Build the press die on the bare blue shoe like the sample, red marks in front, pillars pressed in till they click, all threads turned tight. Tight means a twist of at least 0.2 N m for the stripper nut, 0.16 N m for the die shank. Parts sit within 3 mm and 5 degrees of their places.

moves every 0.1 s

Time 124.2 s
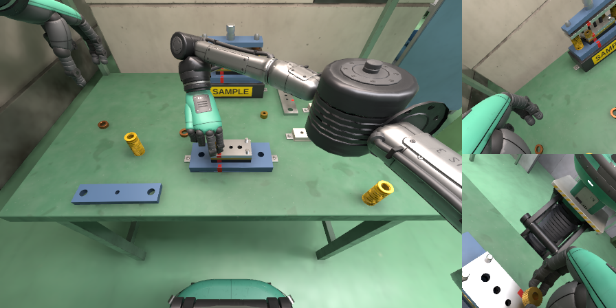C552 R488594329500600497526497403017t516529624i524562625m506560625r490543556l478542551e538539298 L428550345500600500500500400071t515496624i524411625m506411625r490460566l479461559e378531258 E500544

R501505500
R501504500500500500500
R500505500
R500504500
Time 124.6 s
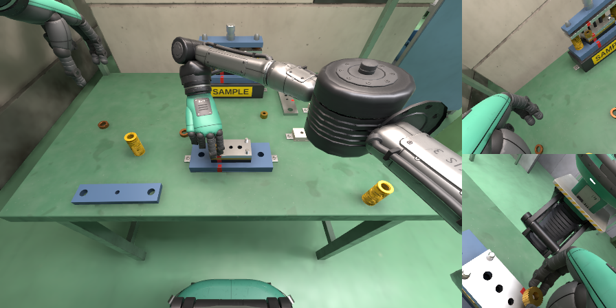C552 R488596329500600497526497403017t516529624i524562625m506560625r490543556l478542551e537539298 L428550345500600500500500400071t515496624i524411625m506411625r490460566l479461559e378531258 E500544

hold
R500499500
hold
R500500500
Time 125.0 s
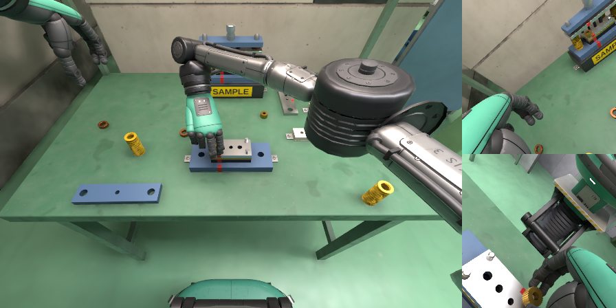C552 R488596329500600497526497403017t516529624i524562625m506560625r490543556l478542551e537539298 L428550345500600500500500400071t515496624i524411625m506411625r490460566l479461559e378531258 E500544

hold
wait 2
R501500500500523500500t501519494i498489496m500492496
R501500501500546500500t502520494m500491496
R501500501500555500500e557507506
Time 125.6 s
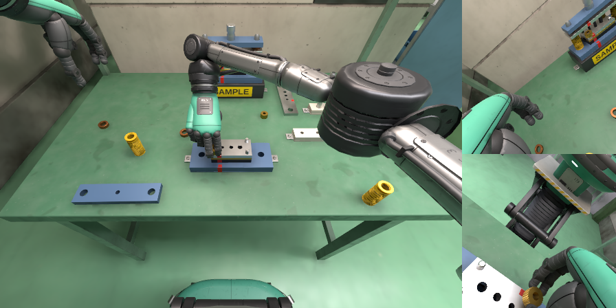C552 R488596329500600497494497400017t515529624i524561625m506560625r490543556l478542551e546541300 L428550345500600500500500400071t515496624i524411625m506411625r490460566l479461559e378531258 E500544

R501500501500556500500
R501500501500557500500i497488496e566504495
R501500501501557501500
R502499501501556501500e559496486
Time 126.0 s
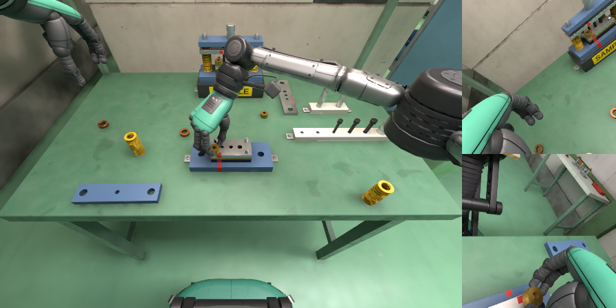C552 R488596329499600499422498437017t515529624i524562625m506561625r490543556l478542551e572542298 L428550345500600500500500400071t515496624i524411625m506411625r490460566l479461559e378530258 E500544

R501499501501555501500
R501499501501550501500e537482487
R501499501501544501500e526473490
R500499501500541501500
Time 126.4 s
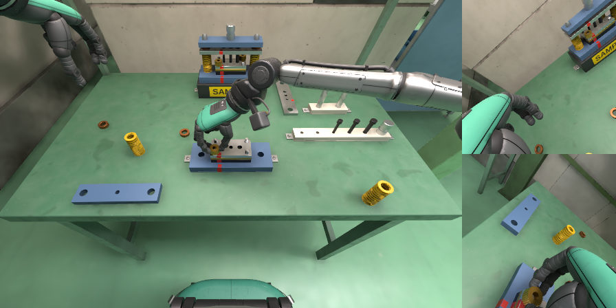C552 R488596329498600501400498505017t516529624i523562625m506561625r490543556l478542551e588535293 L428550345500600500500500400071t515496624i524411625m506411625r490460566l479461559e378531258 E500544

R500499501500538501500
R500499500501536501500e503491498
R500499500500537500500
R500499501500542500500
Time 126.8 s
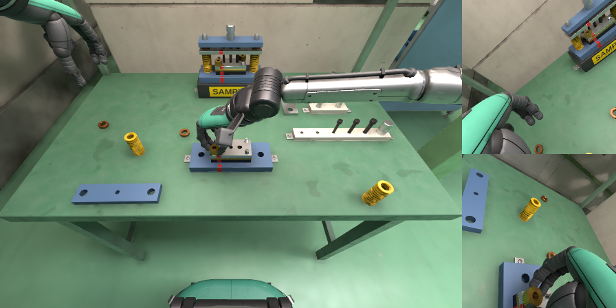C552 R489596329498600502414498551017t516529624i523562625m506560625r490543556l478542551e590530292 L428550345500600500500500400071t515496624i524411625m506411625r490460566l479461559e378531258 E500544

R500499501501546500500
R500499501501550501500
R499499501501554501500e463506515
R499499501500556500500
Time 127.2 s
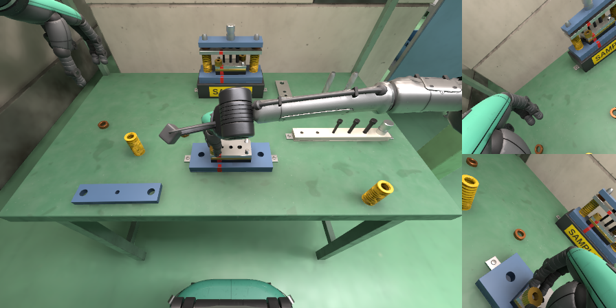C552 R489596329499600503476497597017t515528624i523561625m506560625r490543556l478542551e580533297 L428550345499600500500500400071t515496624i524411625m506411625r490460566l479461559e378531258 E500544

R499499500500556499500
R499499500500556499500e446511509
R499499500500557499500t502522493i499490496m500492496e446504505
R499499499499557499500e447490502
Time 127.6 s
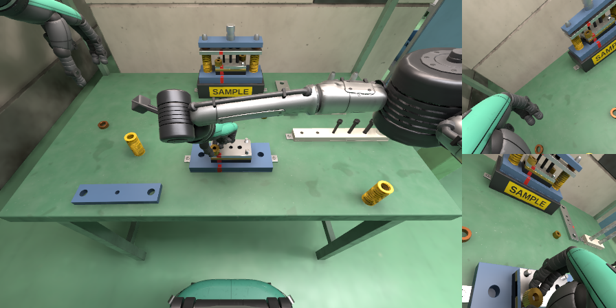C552 R489596329502600502555497583017t514528624i523561625m506560625r490543556l478542551e559537301 L428550345499600500500500400071t515496624i524411625m506411625r490460566l479461559e378531258 E500544

R499499499499556500500e451486499
R499499500500556500500e457492496
R499499500500556499500t505521494m500490496e461492493
R499499499499540500500e472491495
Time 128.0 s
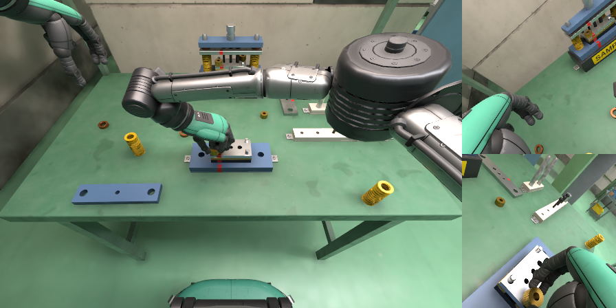C552 R489596329503600501596497526017t513529624i524561625m506561625r490543556l478542551e540533299 L428550345499600500500500400071t515496624i524411625m506411625r490460566l479461559e378531258 E500544

R499498500499518500500
hold
hold
R500499500500500500500t505520493i497489496m499489495
